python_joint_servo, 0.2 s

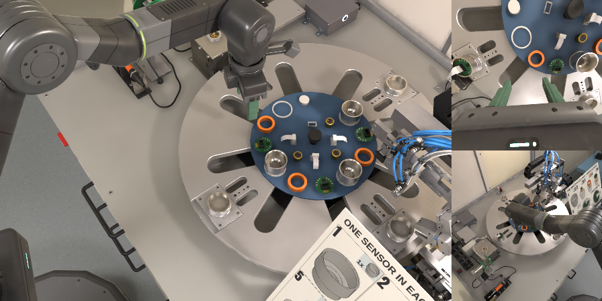R joints -21 58 47 0 75 26, 715 176 77, 0 0 -100, -9 -100 0, 62. Torso joints 493. Base. Camera 479 -371 877, 16 48 -86, 93 -36 -3
arm.servo_j([-0.359, 1.009, 0.826, 0.001, 1.301, 0.449])
arm.gripper.move(0.062)
torso.move(0.493)
base.move(0.000, 0.000, 0.000)

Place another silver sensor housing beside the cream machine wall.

arm.servo_j([-0.293, 0.991, 0.861, -0.004, 1.285, 0.262])
